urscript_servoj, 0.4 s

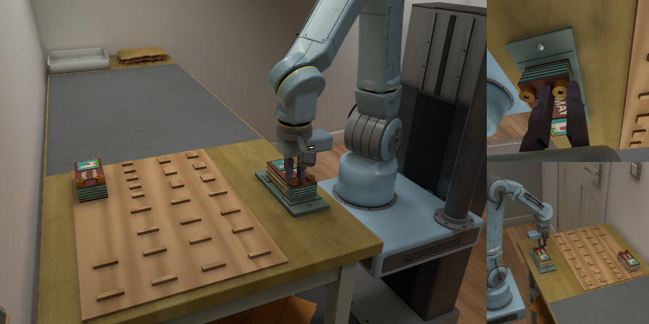R joints -24 4 -1 133 -13 50 100, 353 119 848, 1 0 -100, 100 -1 1, 15. Torso joints 334. Camera 714 749 1247, -34 -83 -45, -92 38 -1
servoj([-0.4109, 0.0622, -0.0251, 2.3171, -0.2315, 0.8803, 1.7380])
rq_move(201)
set_torso([0.334])

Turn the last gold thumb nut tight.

servoj([-0.4387, 0.0525, -0.0690, 2.3300, -0.2245, 0.8751, 2.5303])
rq_move(253)
